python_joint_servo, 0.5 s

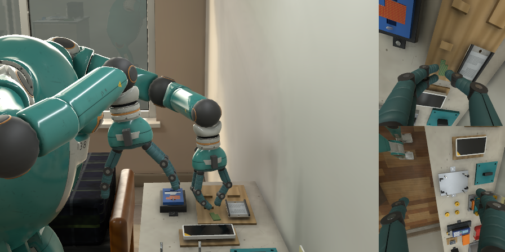R joints 42 85 -13 143 90 -100 67, 319 -297 986, 16 -4 -99, 99 -1 16, 126, tips 0 -75 146, 12 74 147, -12 74 147. L joints 84 17 -64 76 -113 89 90, 484 -69 848, 8 -4 -100, 95 30 6, 11, tips 0 15 145, 12 -14 147, -12 -14 147. Torso joints 466. Camera 405 -1263 1391, 2 96 -27, 100 -1 1
right.servo_j([0.738, 1.478, -0.235, 2.489, 1.570, -1.737, 1.162])
right.gripper.move(0.126)
right.move_thumb(0.000, -0.075, 0.146)
right.move_index(0.012, 0.074, 0.147)
right.move_middle(-0.012, 0.074, 0.147)
left.servo_j([1.462, 0.297, -1.124, 1.333, -1.978, 1.558, 1.569])
left.gripper.move(0.011)
left.move_thumb(0.000, 0.015, 0.145)
left.move_index(0.012, -0.014, 0.147)
left.move_middle(-0.012, -0.014, 0.147)
torso.move(0.466)

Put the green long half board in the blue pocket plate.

right.servo_j([0.737, 1.478, -0.233, 2.488, 1.571, -1.736, 1.161])
left.servo_j([1.515, 0.221, -1.133, 1.140, -1.908, 1.591, 1.375])
left.move_thumb(0.000, 0.014, 0.146)
